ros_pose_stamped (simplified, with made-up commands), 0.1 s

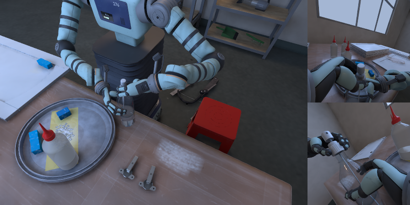R 425 271 119, -30 93 -22, 95 30 0, 57, tips 13 3 105, 18 72 105, 4 74 105. L 426 265 215, -19 -80 -56, -97 26 -3, 20, tips 15 -23 104, 18 -54 105, 3 -56 105. Camera 791 563 679, -59 -27 -76, -47 88 5
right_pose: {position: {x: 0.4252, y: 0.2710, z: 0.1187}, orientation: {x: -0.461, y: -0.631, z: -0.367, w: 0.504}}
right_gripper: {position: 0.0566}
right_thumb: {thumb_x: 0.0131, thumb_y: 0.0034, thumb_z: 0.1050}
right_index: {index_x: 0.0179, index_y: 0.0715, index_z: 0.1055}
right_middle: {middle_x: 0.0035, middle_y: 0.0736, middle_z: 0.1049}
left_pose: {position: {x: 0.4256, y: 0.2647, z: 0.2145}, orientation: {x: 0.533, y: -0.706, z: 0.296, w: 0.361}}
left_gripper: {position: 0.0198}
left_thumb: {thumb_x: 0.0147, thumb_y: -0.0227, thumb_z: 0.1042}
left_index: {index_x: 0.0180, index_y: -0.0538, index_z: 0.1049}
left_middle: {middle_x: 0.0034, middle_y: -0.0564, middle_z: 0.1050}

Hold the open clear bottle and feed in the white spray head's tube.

right_pose: {position: {x: 0.4251, y: 0.2707, z: 0.1188}, orientation: {x: -0.462, y: -0.631, z: -0.367, w: 0.504}}
right_gripper: {position: 0.0416}
right_thumb: {thumb_x: 0.0145, thumb_y: 0.0243, thumb_z: 0.1041}
right_index: {index_x: 0.0168, index_y: 0.0562, index_z: 0.1036}
right_middle: {middle_x: 0.0035, middle_y: 0.0655, middle_z: 0.1039}
left_pose: {position: {x: 0.4254, y: 0.2645, z: 0.2149}, orientation: {x: 0.533, y: -0.706, z: 0.296, w: 0.361}}
left_gripper: {position: 0.0048}
left_thumb: {thumb_x: 0.0159, thumb_y: -0.0450, thumb_z: 0.0963}
left_index: {index_x: 0.0172, index_y: -0.0423, index_z: 0.1010}
left_middle: {middle_x: 0.0038, middle_y: -0.0474, middle_z: 0.1020}
